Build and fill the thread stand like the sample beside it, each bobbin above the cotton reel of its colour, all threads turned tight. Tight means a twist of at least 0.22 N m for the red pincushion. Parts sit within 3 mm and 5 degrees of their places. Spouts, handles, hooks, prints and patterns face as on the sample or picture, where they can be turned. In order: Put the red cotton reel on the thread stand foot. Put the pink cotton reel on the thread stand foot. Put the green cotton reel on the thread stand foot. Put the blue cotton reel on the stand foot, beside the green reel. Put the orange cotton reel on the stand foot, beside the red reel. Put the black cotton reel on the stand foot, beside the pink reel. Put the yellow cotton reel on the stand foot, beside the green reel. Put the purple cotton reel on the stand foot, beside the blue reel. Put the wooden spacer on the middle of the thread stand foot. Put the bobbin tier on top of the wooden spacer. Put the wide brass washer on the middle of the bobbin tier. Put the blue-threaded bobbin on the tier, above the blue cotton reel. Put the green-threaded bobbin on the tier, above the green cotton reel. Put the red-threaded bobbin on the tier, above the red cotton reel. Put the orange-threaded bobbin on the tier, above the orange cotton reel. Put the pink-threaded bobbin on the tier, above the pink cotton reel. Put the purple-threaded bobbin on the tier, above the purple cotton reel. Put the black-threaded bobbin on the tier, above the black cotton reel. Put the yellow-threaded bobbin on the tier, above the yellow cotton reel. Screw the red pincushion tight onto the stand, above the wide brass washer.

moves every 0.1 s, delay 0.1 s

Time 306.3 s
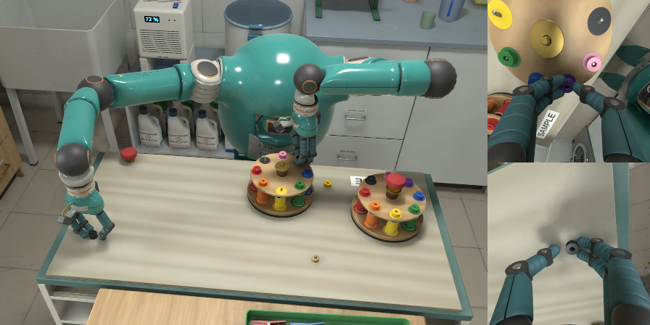C540 R414723443500600500406500533022t500480645i512519646m488519647e406673517 L542705495500600500468500595010t500514645i512487646m488486646e616646498

R500502500t500505500i500496500m500495500
Rt500505500i500495500m500495500
Rt500510497i500493498m500494498 L500501500
Rt500518492i500487495m500488495
hold
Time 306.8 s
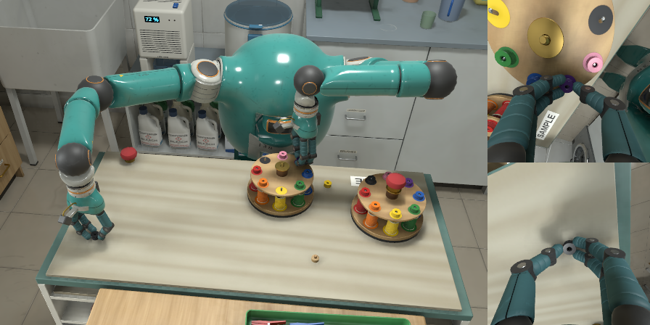C540 R414723443500600499406501533010t500485645i512513646m488513646e406673517 L543706495500600500468500595010t500514645i512487646m488486646e617647498

Rt500514494i500490496
Rt500511496i500492498m500491497
Lt500494498i500505498m500505498
R503498502i500492497 L499499500t500498499i500502499m500502499
R509494505 Lt500501500i500499500m500499500
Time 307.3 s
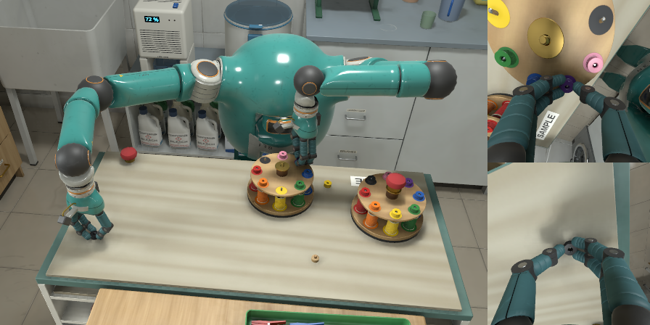C540 R415723444500600500406500533009t500486645i512512646m488513646e406673518 L542706495500600500468500595010t500514645i512487646m488486646e617647498

R520489509t500508497i500494497m500493497 L500499500t500502500i500498500m500498500
R531487515i500494498m500494498 Lt500503500i500497500m500496500
R540487519 L501499500t500504500i500496500m500495500
R545488522 L500497500t500506500i500493500m500494500e499496502
R548489523 L500493500e499494503
